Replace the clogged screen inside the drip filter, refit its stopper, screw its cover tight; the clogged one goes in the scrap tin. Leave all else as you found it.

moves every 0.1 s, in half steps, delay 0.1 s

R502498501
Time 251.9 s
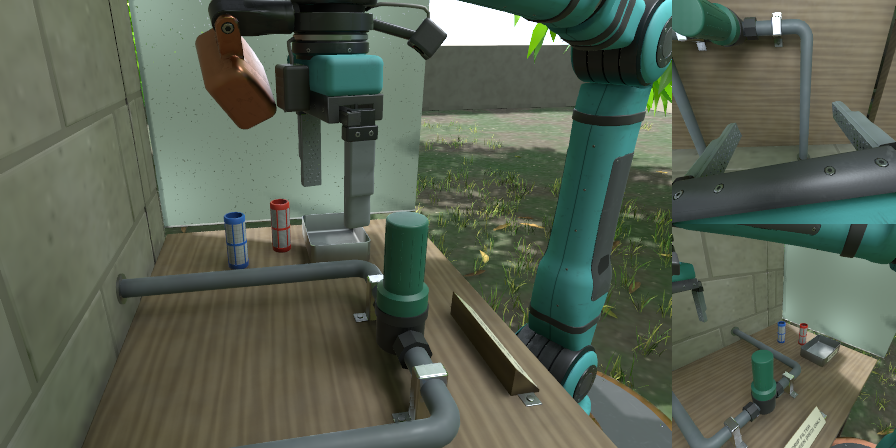C522 R500538348500600500536500407110

R510500512500512500500
R519502528500532500500
R530502543500552500500
R536500552500568500500
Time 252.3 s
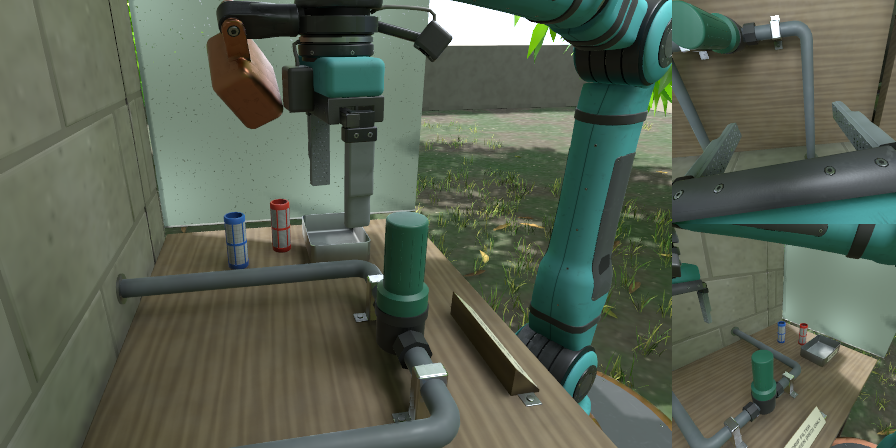C522 R501539350500600500525500403110

R536498552500576500500
R533496548500578500500
R530496545500578500500
R530496543500578500500
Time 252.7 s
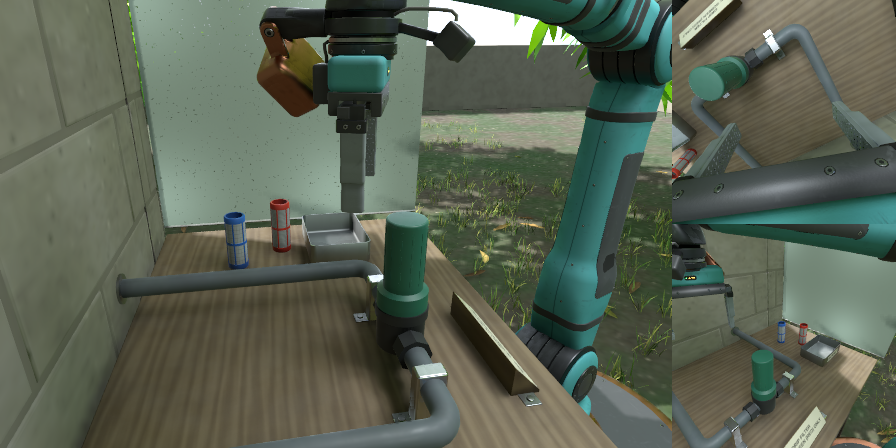C522 R508539359500600500478500402110

R530496543500578500500
R532496543502578499500
R529496541502580499500
R529498541500580500500
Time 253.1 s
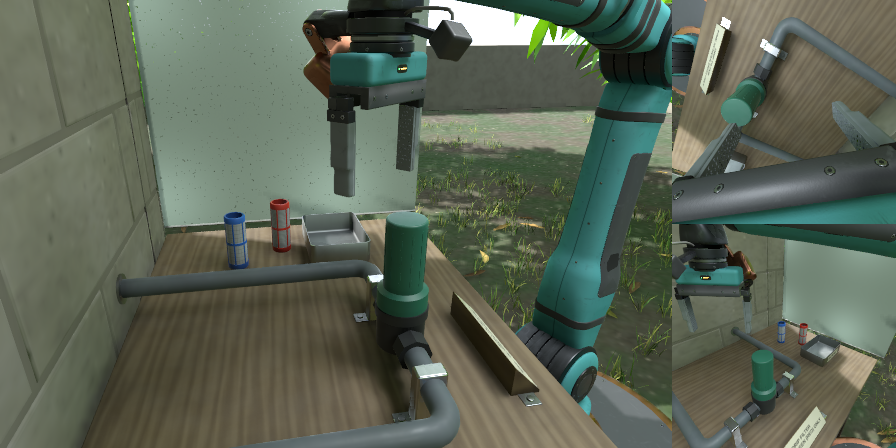C522 R513538367500600500434500425110

R529500541500580500500
R532500543500578500500
R530504543502578499500
R530508545502578499500
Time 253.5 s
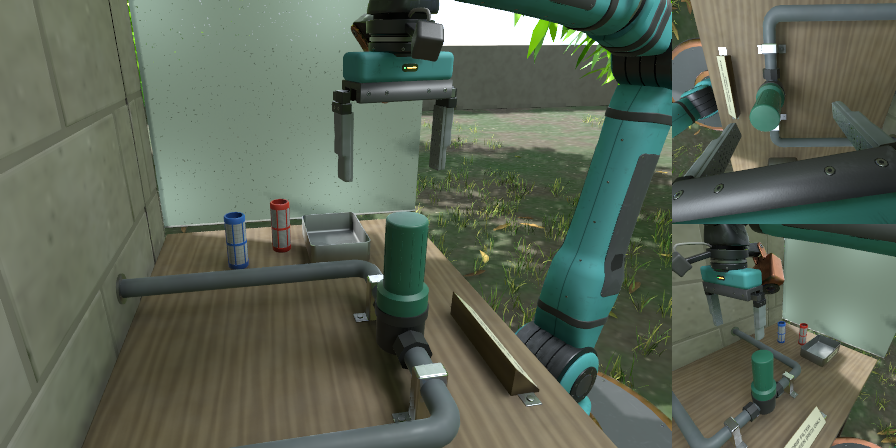C522 R518539374500600500406500467110

R530518543500578500500
R531530541500578500500
R524538532500568500500
R514542519502552499500
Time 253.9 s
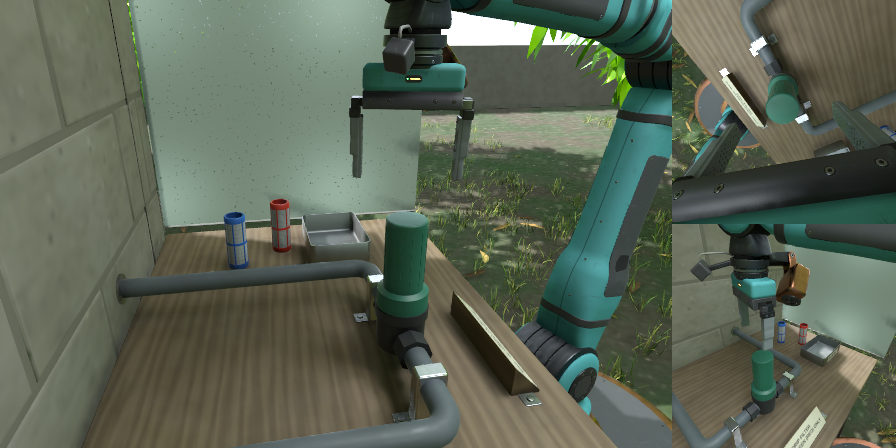C522 R523543382500600500401500516110

R507534508502532499500
R503518503
hold
hold
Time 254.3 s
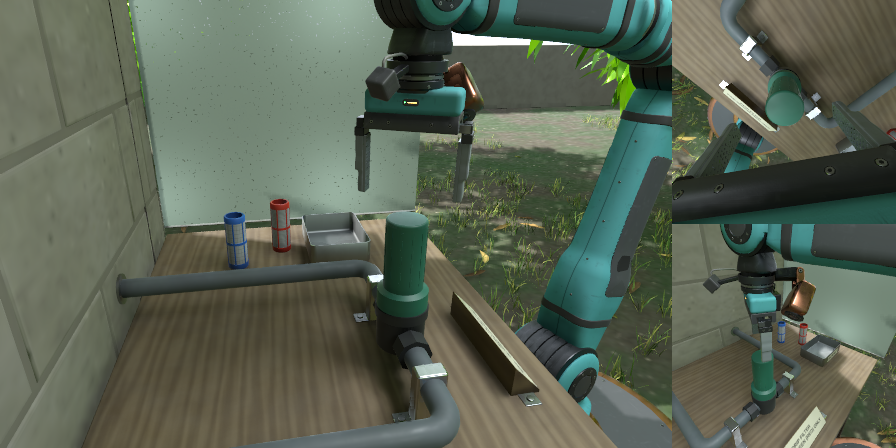C522 R524548384500600501406500535110

hold
hold
hold
R504496501
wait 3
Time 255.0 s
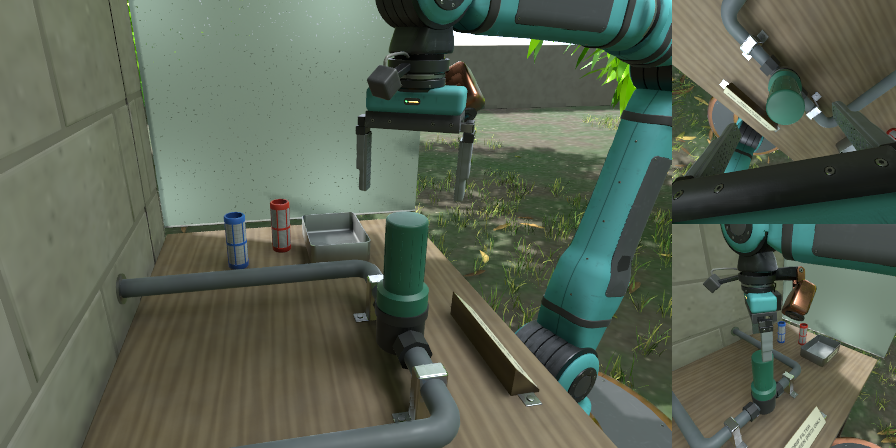C522 R524548384500600501406500534110

R501516502498500501491
R501534504498500501469
R501548504
R501554504
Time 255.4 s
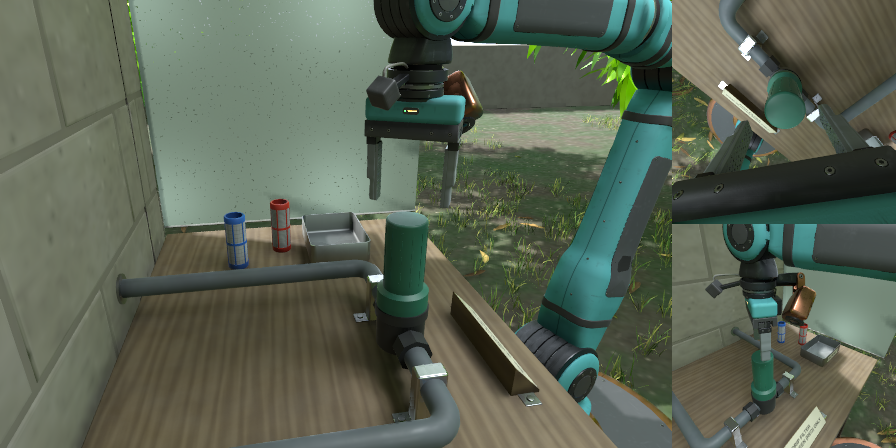C522 R524552384500600500406500534079

R501562502
R502570501
R502564501
R502552501
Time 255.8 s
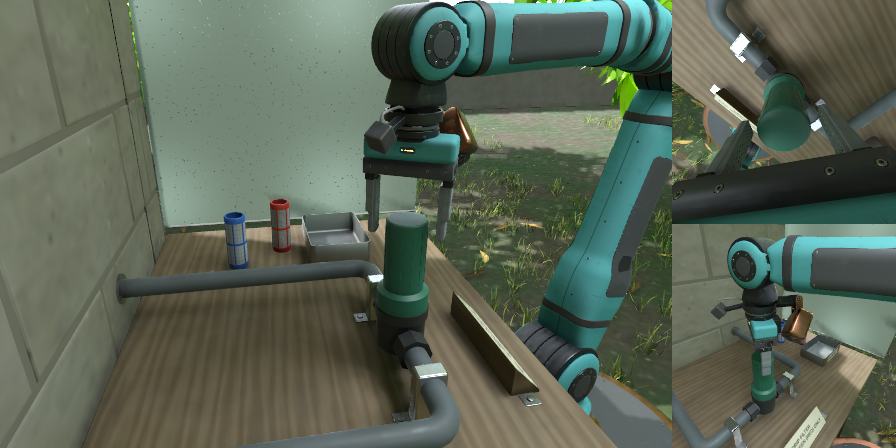C522 R524564384500600500406500534079

R502532501
R502518501
R502506501
hold
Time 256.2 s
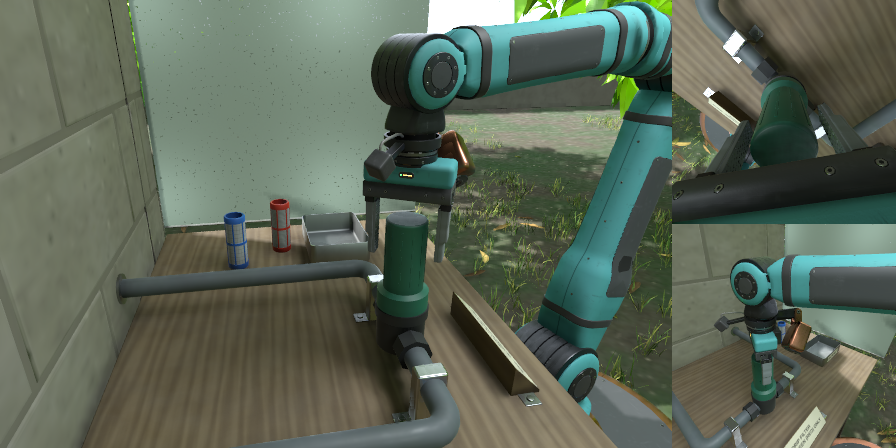C522 R524570384500600500406500534079

hold
R502498501500500500460
R502498501500500500460
R502498501500500500460
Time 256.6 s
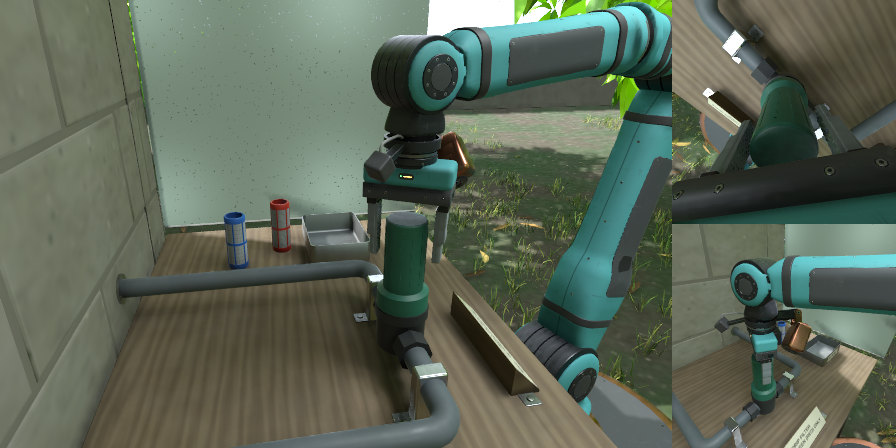C522 R524571384500600500406500534063

R502498501500500500460
R502498501500500500490
R502498501500500500490
R502498501500500500490
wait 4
R502498501500464500500
R502498501500428500500
R502496501500392500500
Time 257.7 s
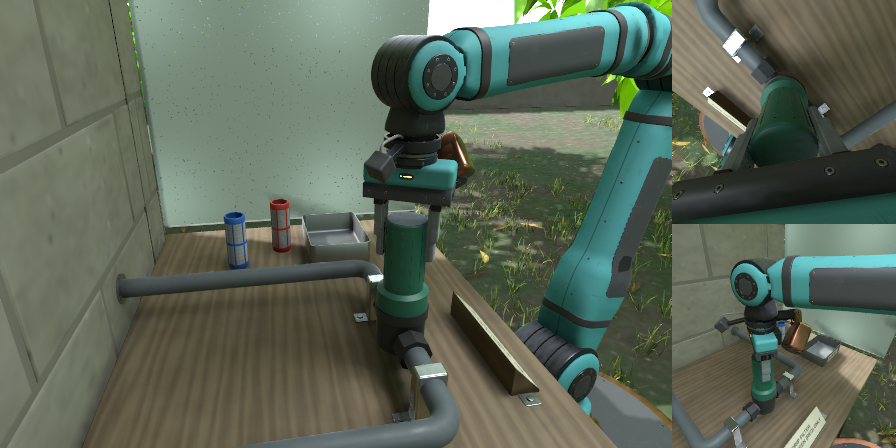C522 R524570384500600500405500530055

R502496501500378500500
R501496502500370500500
R501496502500368500500
R501496502500368500500
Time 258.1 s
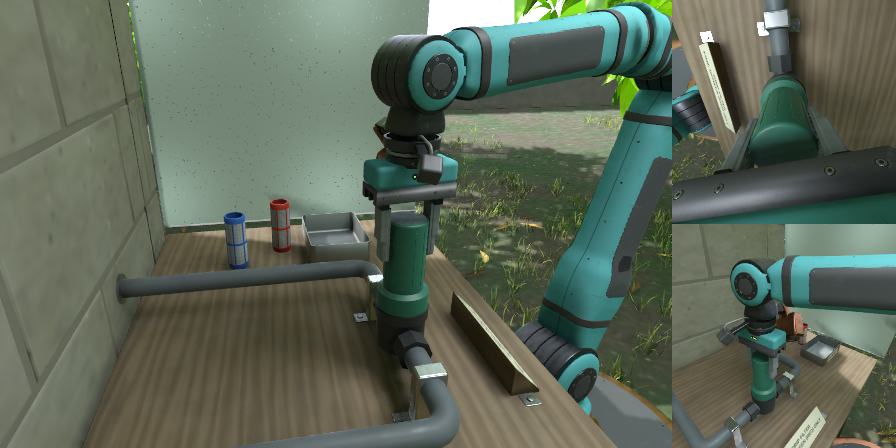C522 R524570384500600500409500459055

R501496502500368500500
R500494500500368500500
R500494500500368500500
R500494500500370500500
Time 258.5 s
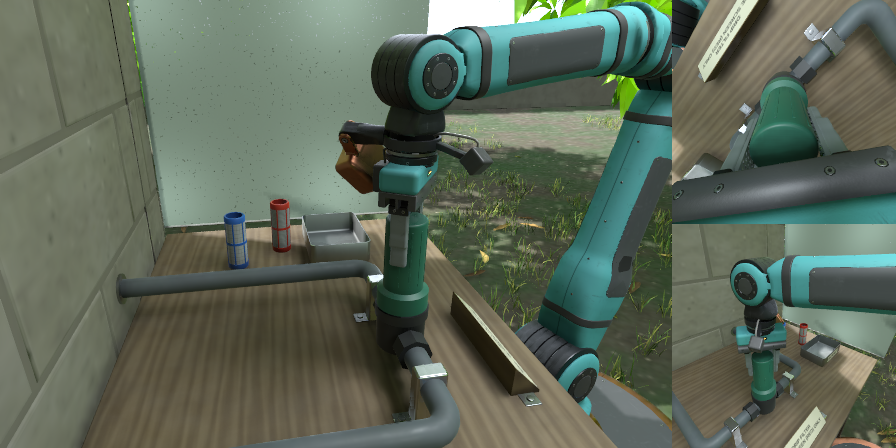C522 R524570385500600500469500405055

R500494500500370500500
R500494500500368500500
R500494500500368500500
R502494499500368500500
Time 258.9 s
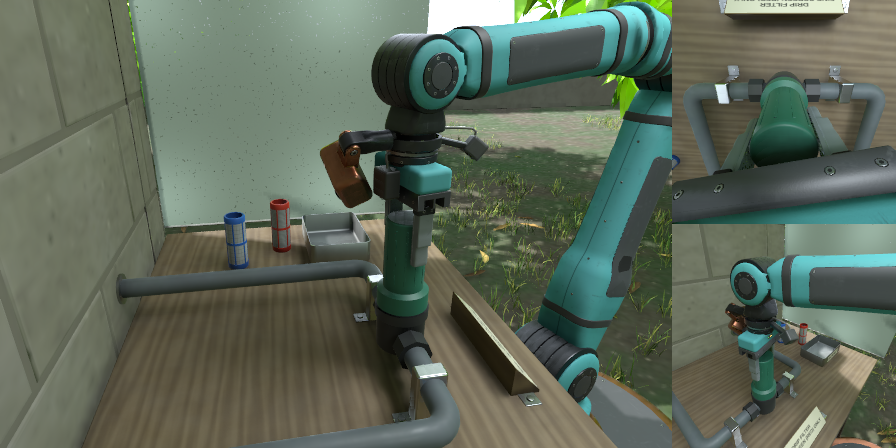C522 R524570385500600500550500413055

R502494499500368500500
R502492499500368500500
R502492499500368500500
R502492499500370500500
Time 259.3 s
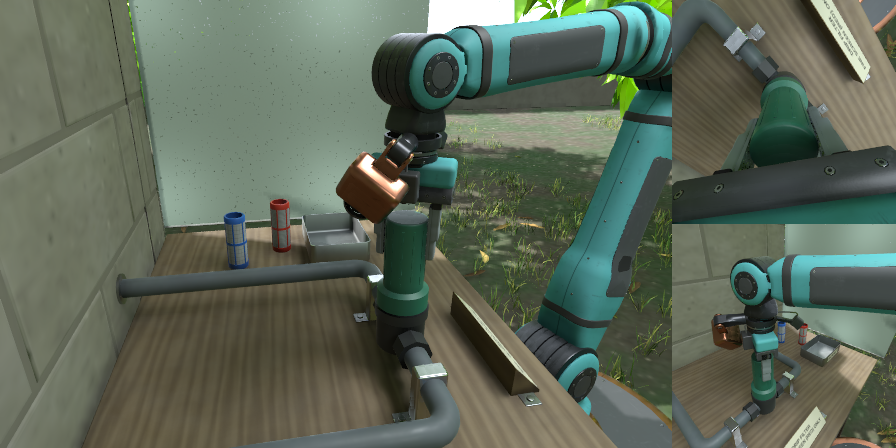C522 R524570385500600500598500479055

R502492499500370500500
R502492499500368500500
R502492499500370500500
R502492499500380500500
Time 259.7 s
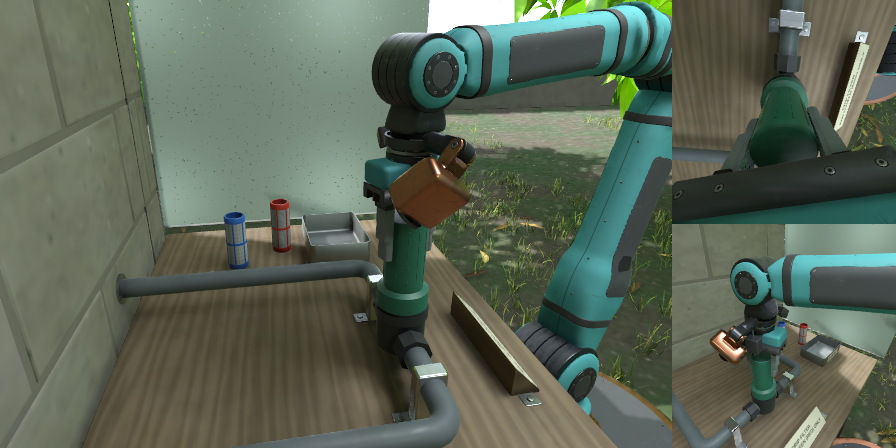C522 R524570385500600500582500558055

R502492499500396500500
R502492499500432500500
R502492501500468500500
hold
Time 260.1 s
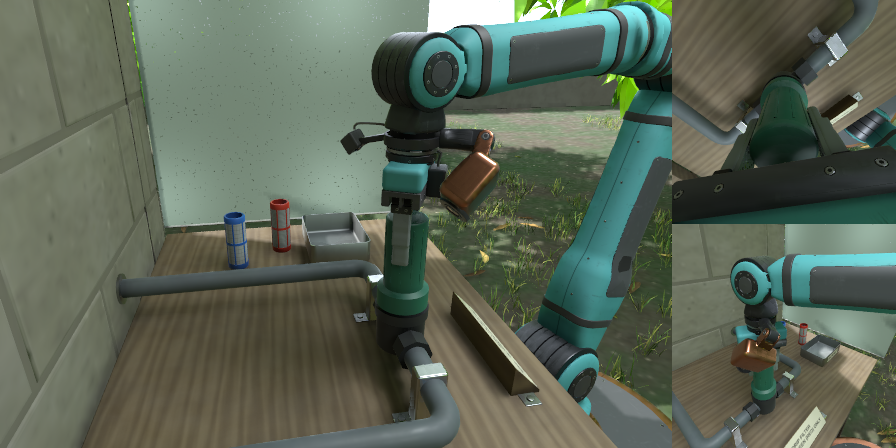C522 R524570385500600500529500596055

hold
hold
R502492499500500500514
hold
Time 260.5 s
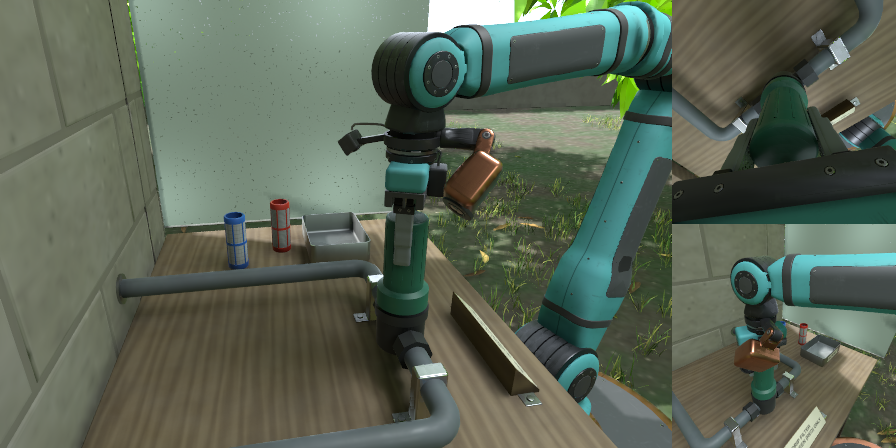C522 R524570385500600500525500597057

hold
hold
R501498502500518500500
R502498501500554500500
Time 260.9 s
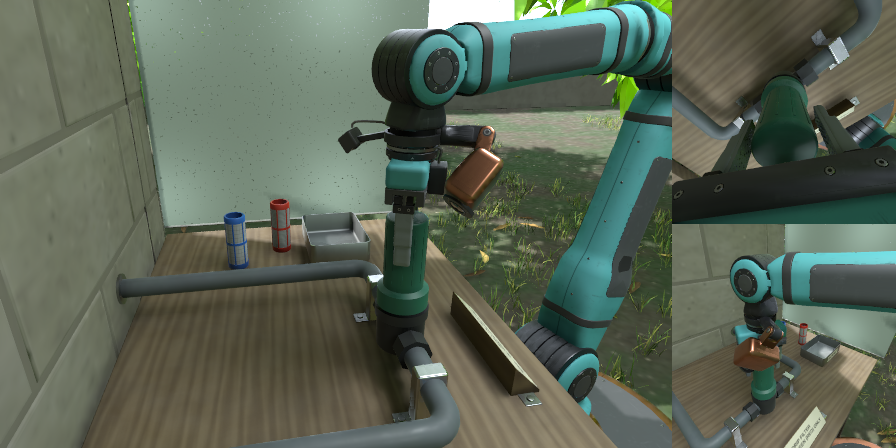C522 R524569384500600500526500597069

R502500501500590500500
R502500501500614500500
R502500501500624500500
R502498501500630500500
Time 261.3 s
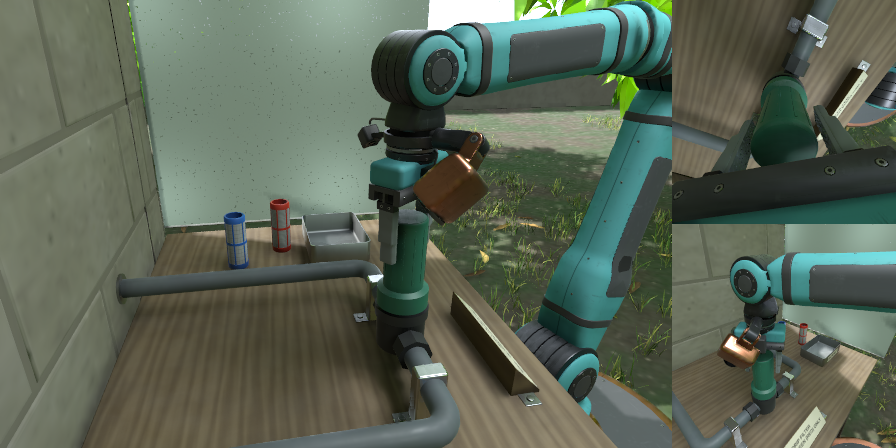C522 R524569385500600500574500568069

R502498501500632500500
R502498501500632500500
R502500499501632502500
R502500499501632502500
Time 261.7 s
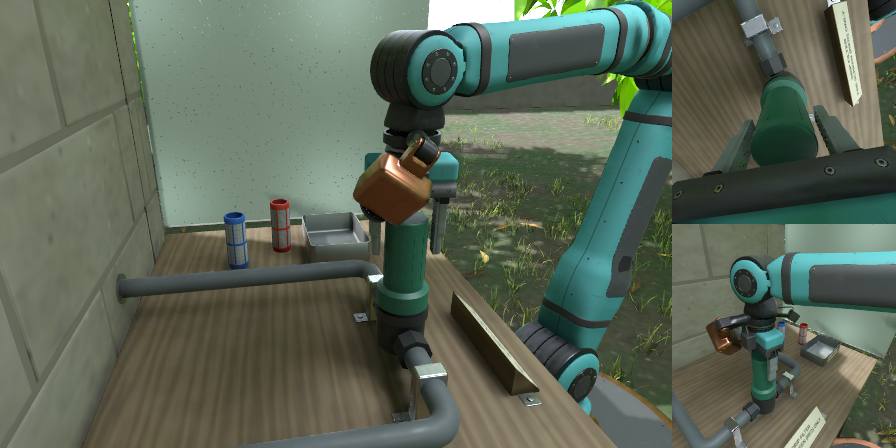C522 R524569385501600500600499491069

R502500499501632502500
R501498502498630501500
R501498502500630500500
R502498501500630500500
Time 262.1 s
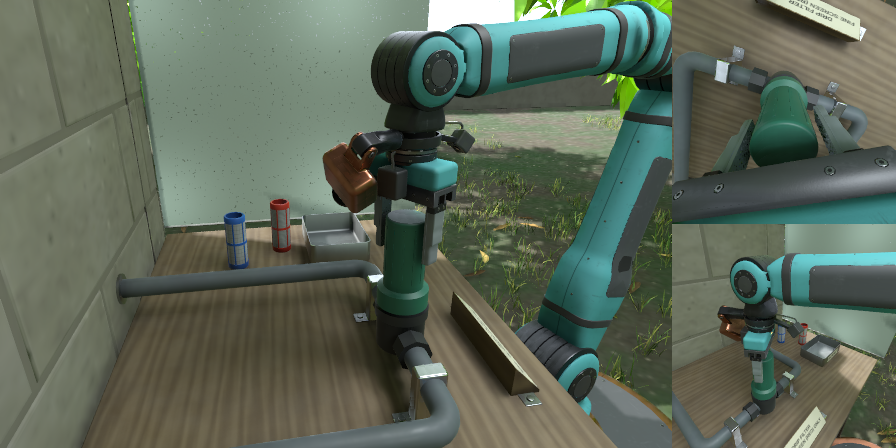C522 R524569385500600500560500420069

R502500501500632500500
R502500501501632502500
R502498501501632502500
R502498499502632499500
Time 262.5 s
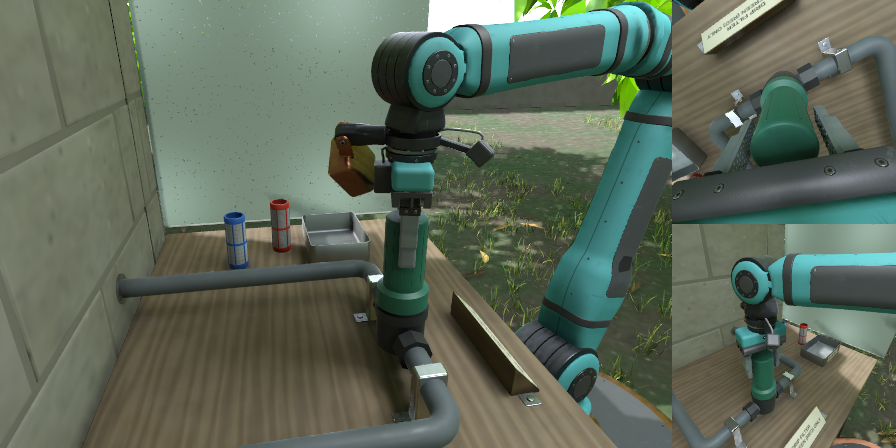C522 R524570385500600500481500402069

R502500499500632500500
R502500499500630500500
R502500501500630500500
R502498501500632500500
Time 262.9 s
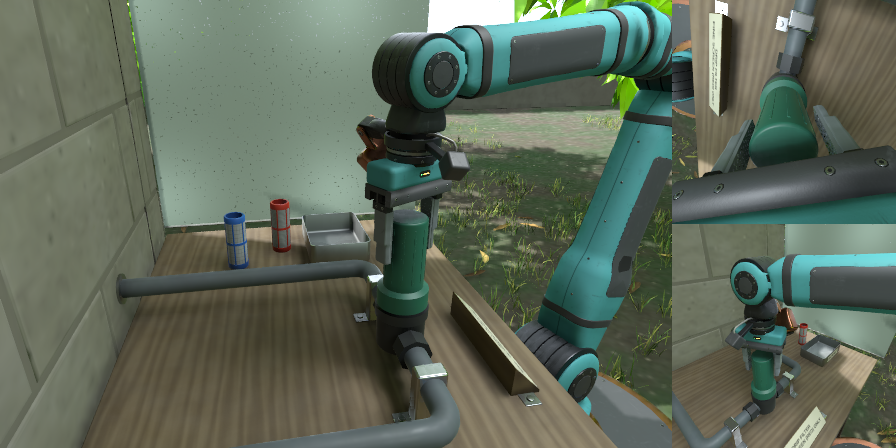C522 R524570384500600500415500448069

R501500502500626500500
R502498501500616500500
R502498501499588498500
R502498501499550498500
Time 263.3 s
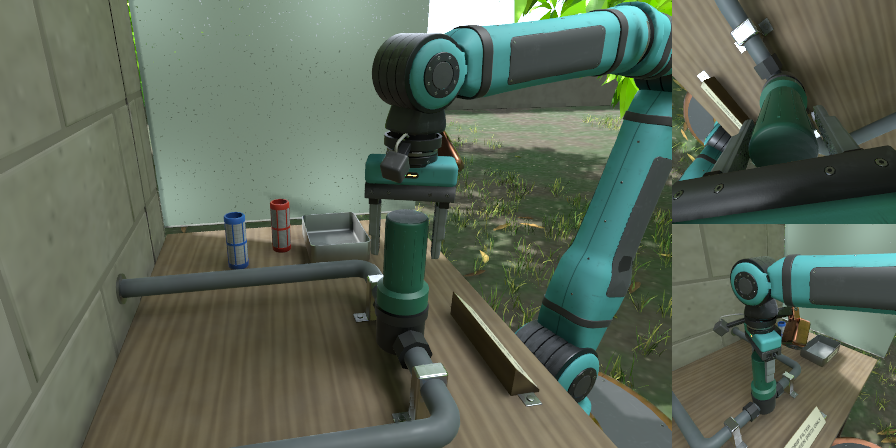C522 R524570385500600500402500522069

hold
hold
R502498499500498500460
R502498499501498502460
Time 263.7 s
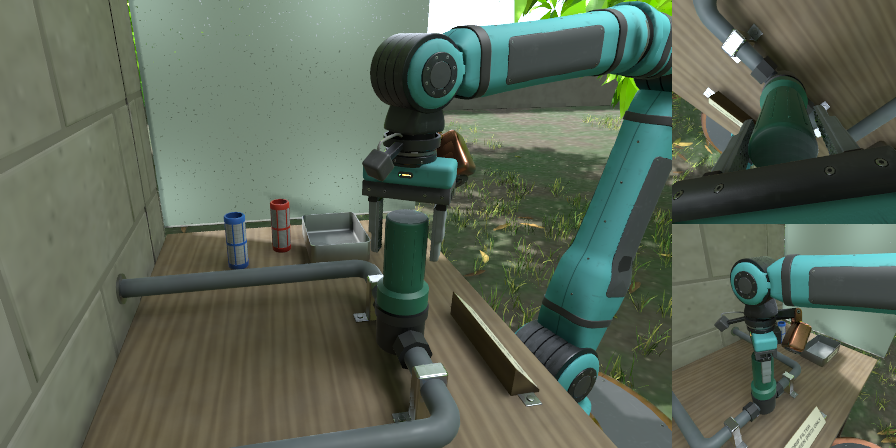C522 R524570385501600500407500536069

R502498501501500502460
R501498502500500500490
R501498502500480500490
R502498501500446500490
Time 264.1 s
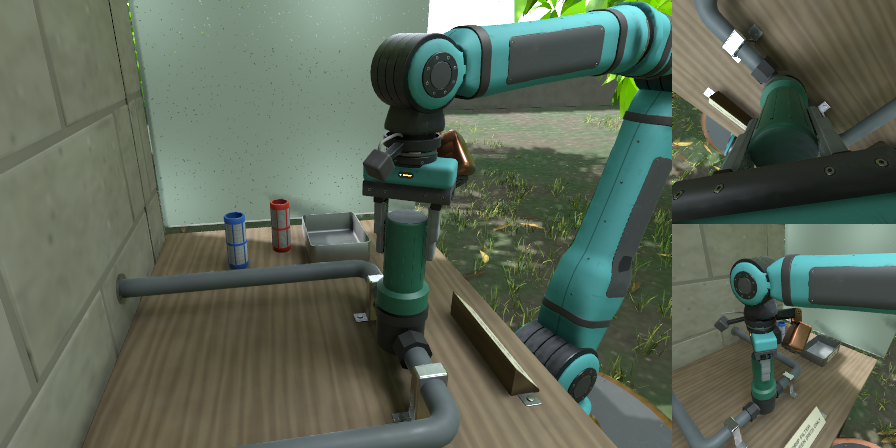C522 R524570385501600500406500535055

R501496502500410500500
R501496502500386500500
R502496501500374500500
R502496501500370500500
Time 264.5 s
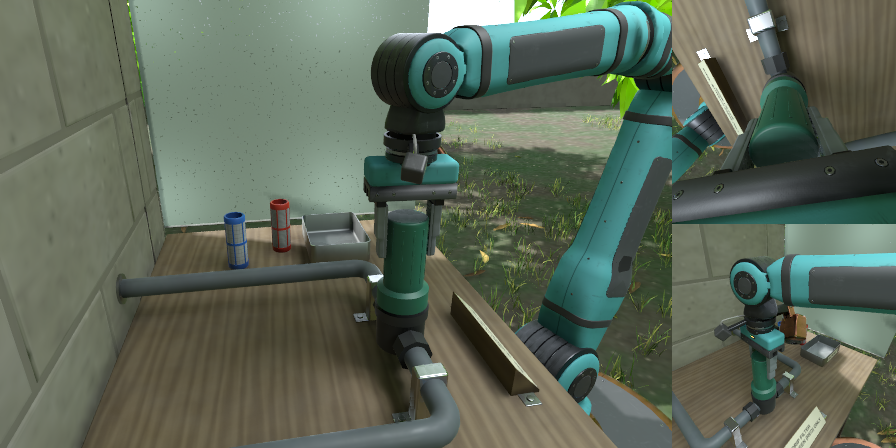C522 R524570385500600500402500479055

R502496501500368500500
R502496501500368500500
R502496501500368500500
R502494501500370500500
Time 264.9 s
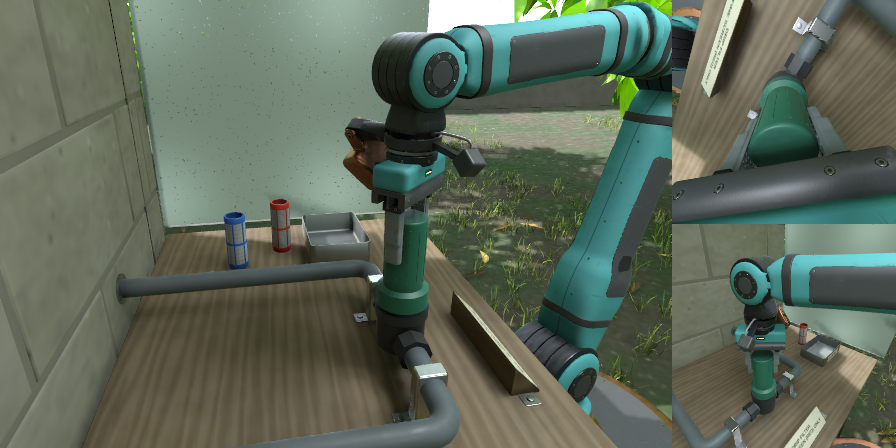C522 R524570385500600500450500413055

R502494501500370500500
R502494501500368500500
R502494501500368500500
R502494501500368500500
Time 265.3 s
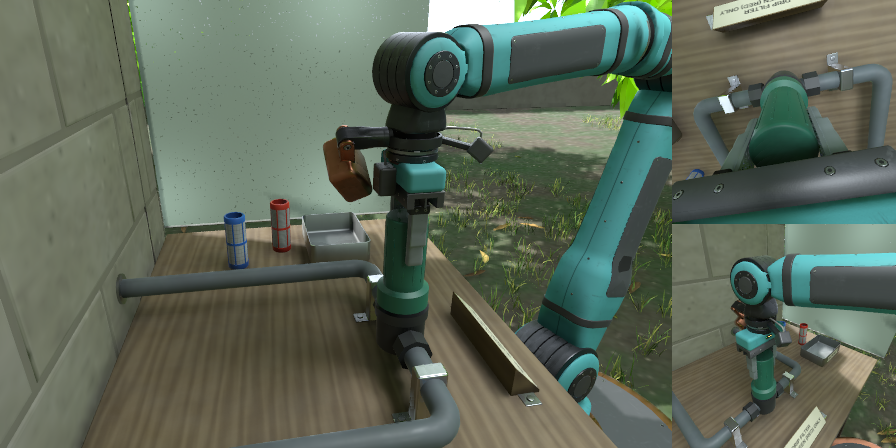C522 R524570385500600500530500405055

R502494501500368500500
R502494501500368500500
R502492501500368500500
R502492501500370500500
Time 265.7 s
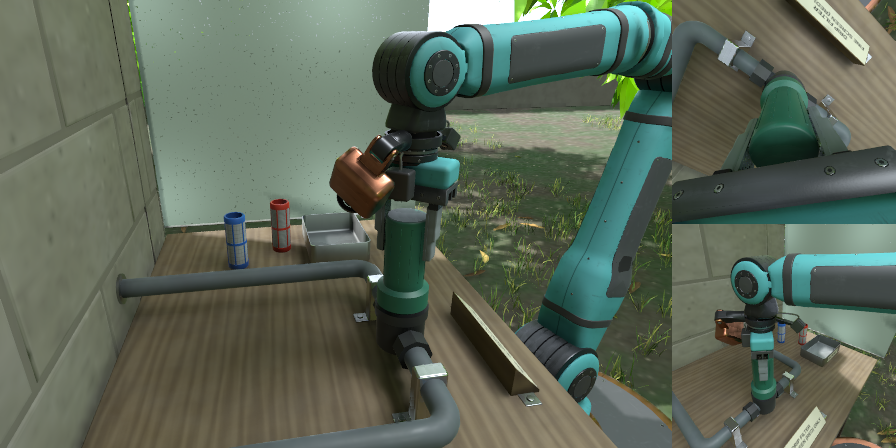C522 R524570385500600500591500459055

R502492501500370500500
R502492501500368500500
R502492501500368500500
R502492501500368500500
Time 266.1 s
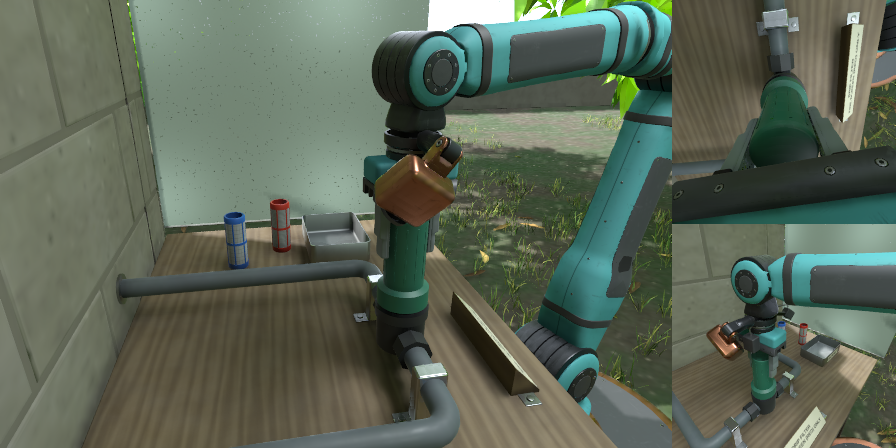C522 R524569385500600500592500540055

R502492501500374500500
R502492501500384500500
R502492501500412500500
R501492502500452500500
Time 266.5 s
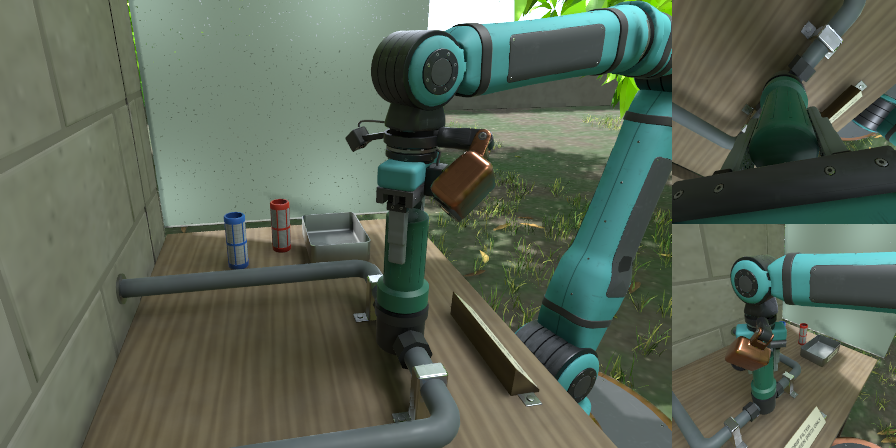C522 R524569385500600500538500592055

R501492502500482500500
hold
hold
hold
R502492501500500500514
